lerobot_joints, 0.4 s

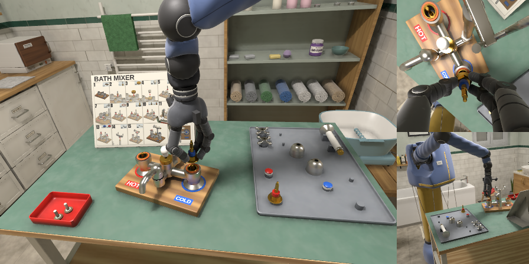R joints 112 19 -120 106 -63 13 -108, 727 -21 145, 1 0 -100, 22 -97 0, 19, tips 0 -20 176, 15 21 178, -15 21 178. Torso joints 709. Base. Camera 227 148 552, 79 -31 -54, -40 -92 -6
{"j1.pos": 112.1, "j2.pos": 19.0, "j3.pos": -119.7, "j4.pos": 106.0, "j5.pos": -63.3, "j6.pos": 13.4, "j7.pos": -108.1, "grip.pos": 13, "thumb_x.pos": 0.0, "thumb_y.pos": -20.4, "thumb_z.pos": 175.7, "index_x.pos": 15.2, "index_y.pos": 21.2, "index_z.pos": 178.1, "middle_x.pos": -15.2, "middle_y.pos": 21.4, "middle_z.pos": 178.0, "t1.pos": 708.7, "forward.pos": 0.0, "left.pos": 0.0, "turn_left.pos": 0.0}

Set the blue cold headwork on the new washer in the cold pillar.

{"j1.pos": 111.6, "j2.pos": 18.9, "j3.pos": -119.7, "j4.pos": 106.0, "j5.pos": -63.0, "j6.pos": 12.7, "j7.pos": -107.8, "grip.pos": 3, "thumb_x.pos": 0.0, "thumb_y.pos": -10.4, "thumb_z.pos": 172.6, "index_x.pos": 15.2, "index_y.pos": 9.9, "index_z.pos": 174.1, "middle_x.pos": -15.2, "middle_y.pos": 10.1, "middle_z.pos": 173.9, "t1.pos": 708.7, "forward.pos": 0.0, "left.pos": 0.0, "turn_left.pos": 0.0}
